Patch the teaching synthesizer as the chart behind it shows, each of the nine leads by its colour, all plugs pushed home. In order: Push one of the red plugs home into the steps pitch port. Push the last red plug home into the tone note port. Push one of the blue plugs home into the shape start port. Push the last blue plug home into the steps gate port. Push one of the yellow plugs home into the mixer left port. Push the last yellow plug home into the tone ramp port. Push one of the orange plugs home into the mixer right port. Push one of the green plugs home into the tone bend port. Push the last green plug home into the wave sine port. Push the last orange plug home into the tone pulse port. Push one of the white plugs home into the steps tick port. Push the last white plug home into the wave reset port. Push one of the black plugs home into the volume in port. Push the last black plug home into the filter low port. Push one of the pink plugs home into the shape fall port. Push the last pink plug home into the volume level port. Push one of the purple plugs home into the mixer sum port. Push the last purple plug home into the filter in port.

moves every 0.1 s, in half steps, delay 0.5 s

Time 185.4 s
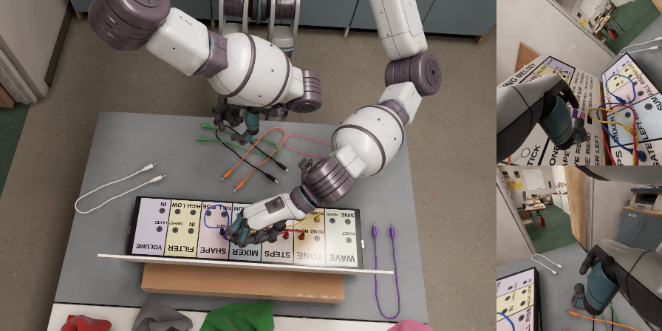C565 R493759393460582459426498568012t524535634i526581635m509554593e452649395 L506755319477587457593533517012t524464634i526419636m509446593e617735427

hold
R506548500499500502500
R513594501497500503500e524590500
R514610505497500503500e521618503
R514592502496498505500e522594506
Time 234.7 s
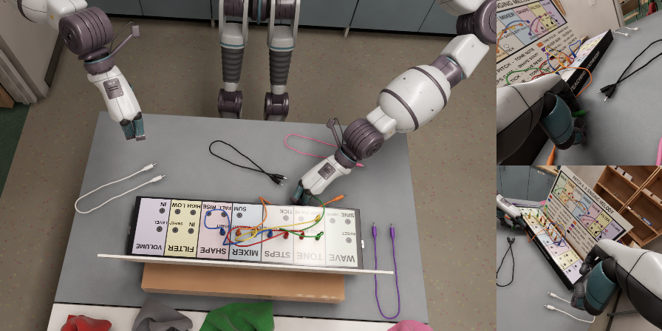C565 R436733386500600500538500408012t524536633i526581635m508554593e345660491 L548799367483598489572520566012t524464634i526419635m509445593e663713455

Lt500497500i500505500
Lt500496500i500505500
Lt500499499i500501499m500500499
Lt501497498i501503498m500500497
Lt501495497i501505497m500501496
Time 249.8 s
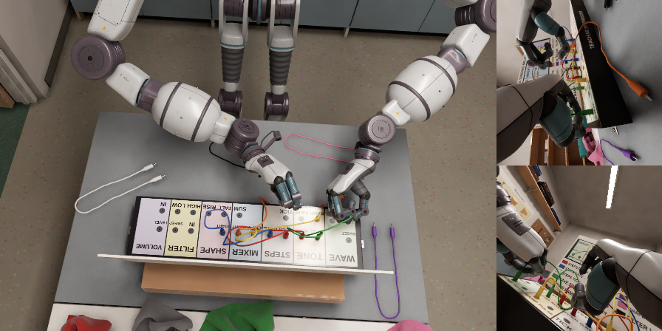C565 R536767344542548423520412457012t524535633i526581635m508554593e405736441 L574777339523549416594512532000t524456634i527433636m509445593e666717468

L500504503m500500496
L502508501
L504514501m500500496
L506520502e497506503
L507526501e497508503
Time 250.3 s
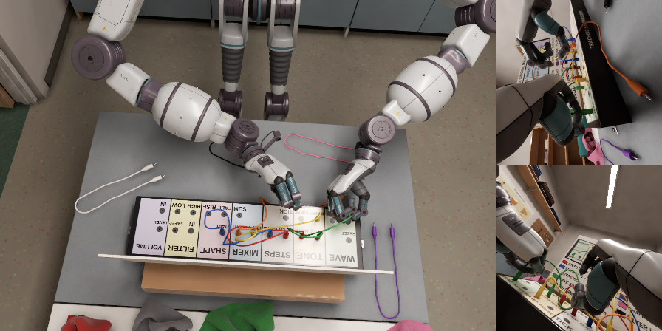C565 R536767344542548423520412457012t524535633i526581635m508554593e405736441 L574777339522549416594512532000t524452632i528433635m509445585e666717468

L507528501m500499498e498510506
Le498512506
hold
hold
hold
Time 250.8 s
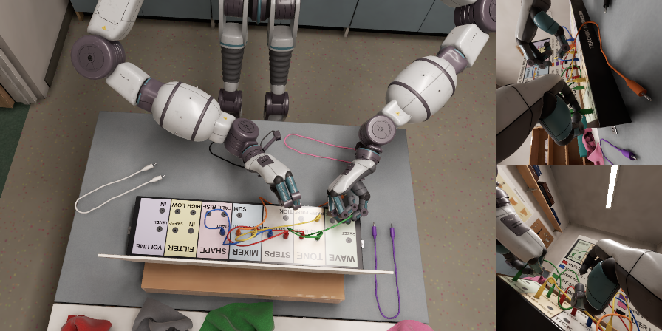C565 R536766344542548423520412457012t524535633i526581635m508554593e405736442 L575777339522549416594513532000t523451632i528432635m509445580e666717468

L503512503500500500500t506485492i504518489m500500502
L502504501t505494497i502508494m500501506
L500504500t504506501i500496499m500500507
L499502502t503510502i499491500m500502510
L498496509t502511503i498491501m500501509
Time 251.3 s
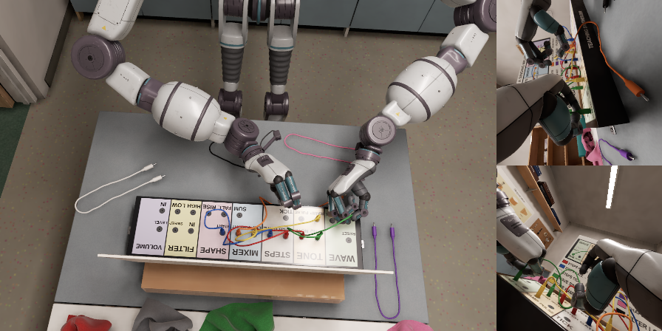C565 R536767345542548423520412456012t524535633i526581635m508554593e405736442 L575778339522550416594513532000t521450631i528432635m509444578e666718468

L495482514i499493501
L494470522t500502500i500498500
L492464527t500499500i500501500
L492454530
L491448532
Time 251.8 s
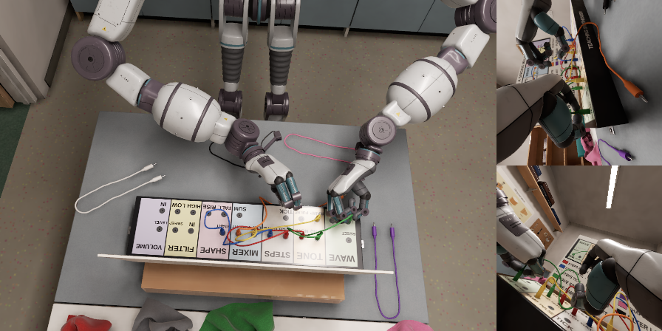C565 R536767344542548423520412457012t524535633i526581635m508554593e405736441 L575778340522550416594513532004t524460633i527424635m509446590e667718468

L493456526
L495472517e511476502
L499488507e506486500
Le503494500
hold
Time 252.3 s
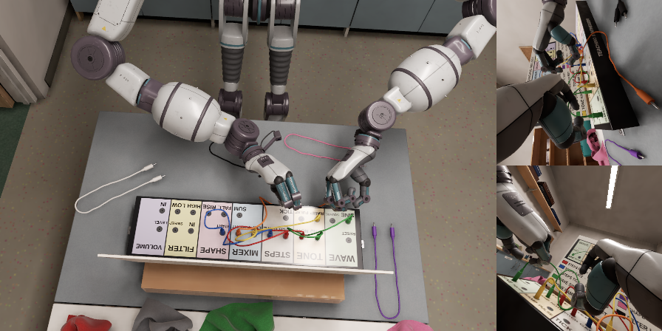C565 R536766344542548423520412457012t524535633i526581635m508554593e405736441 L573767347522550416594513532007t524461633i526422635m509446592e671711470

L500502500
R499500502 Lt500502500i500498500
R490498505502500501500 Lt500504500i500496500
R481494510506500502500
R463486515512500505500 L500496503503498503500
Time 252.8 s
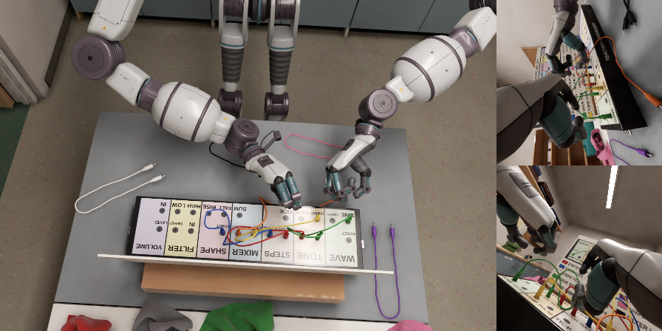C565 R536767344542548423520412457012t524535633i526581635m508554593e405736441 L572763350522550416594513532007t524461634i526422635m509446592e672708471

R445480523516500506500e438458512 L502492507506496502500
R425472530520500510500e420436515 L502482513513492503500
R412468537525502511500e409420519 L503476518522488506500
R406462537526502512500e409408521 L503468521526484507500
R405466539529502512500e412404524 L503470524529482509500
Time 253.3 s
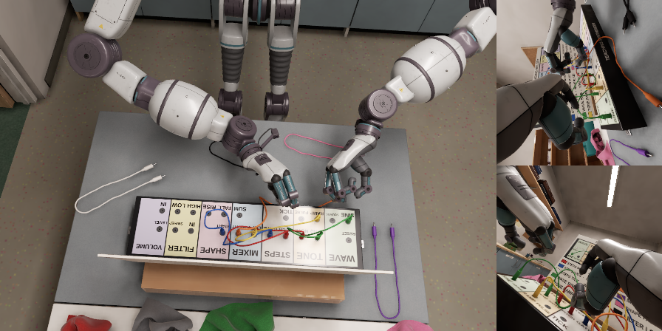C565 R532765346540552425522415453012t524535633i526581635m508554593e400734443 L572763350522551417593514533012t524465633i526419635m509446592e673707471

R405464539529500512500e417398528 L506466524530482511500
R405466539529500512500e423394533 L507466525532482512500
R406464537529502515500e430392537 L506462524531482514500
R405464539529502515500e438392544 L507464522529480515500
R405466539531502514500e441394549 L509466524528480517500
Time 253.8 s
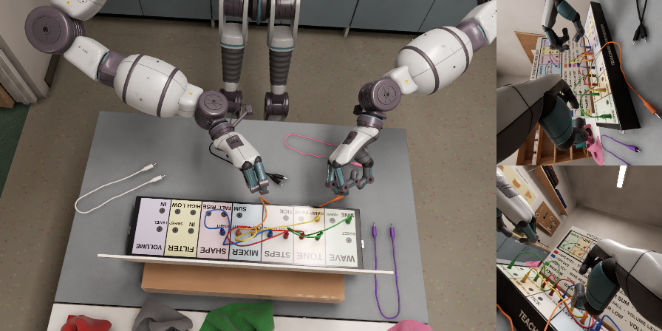C565 R509757356533570437529429436012t524535633i526581635m508554593e378713448 L573756355527566430588512546012t524465634i526418635m509446592e675700467

R406464537529502512500e448398553 L509466524526480515500
R406466537529500512500 L506466524527480518500
R405464536531500514500 L507464522525480520500
R405466536531502514500 L509466524525480520500
R405466536529502515500 L510466522524480521500
